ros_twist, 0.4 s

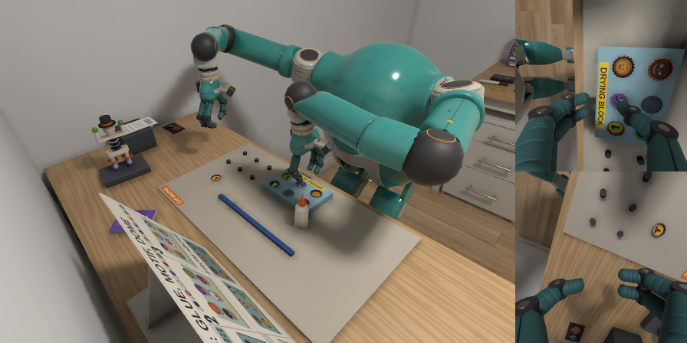R 423 -322 118, 0 0 -100, 90 44 0, 42, tips 0 -30 129, 12 29 130, -12 29 130. L 354 9 56, -16 0 -99, 99 0 -16, 39, tips 0 31 147, 12 -25 147, -12 -25 146. Base. Camera 880 443 557, -51 -63 -59, -75 66 -5

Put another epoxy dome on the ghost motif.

right_twist: {linear: {x: 0.000, y: 0.000, z: 0.000}, angular: {x: 0.00, y: 0.00, z: 0.00}}
right_gripper: {position: 0.042}
right_thumb: {thumb_x: 0.000, thumb_y: 0.000, thumb_z: 0.000}
right_index: {index_x: 0.000, index_y: 0.000, index_z: 0.000}
right_middle: {middle_x: 0.000, middle_y: 0.000, middle_z: 0.000}
left_twist: {linear: {x: 0.042, y: -0.016, z: 0.017}, angular: {x: 0.00, y: -0.02, z: 0.00}}
left_gripper: {position: 0.035}
left_thumb: {thumb_x: 0.000, thumb_y: -0.012, thumb_z: -0.003}
left_index: {index_x: 0.000, index_y: 0.000, index_z: 0.000}
left_middle: {middle_x: 0.000, middle_y: 0.000, middle_z: 0.000}
cmd_vel: {linear: {x: 0.000, y: 0.000}, angular: {z: 0.000}}
